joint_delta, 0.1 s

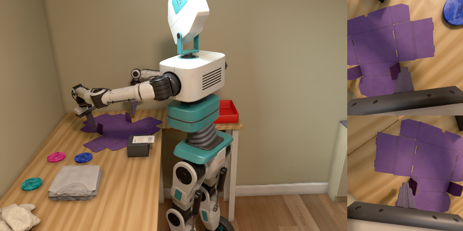R joints 61 12 -53 59 60 -90 40, 586 -82 62, 2 22 -98, 9 97 22, 0. L joints 75 24 -79 43 90 -80 11, 616 215 63, -2 -22 -98, 9 97 -22, 0. Torso joints 401. Base. Camera -810 1212 873, 58 -71 -41, -79 -62 -4

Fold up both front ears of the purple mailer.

R473541478624476436575501 L496591473684449493605500
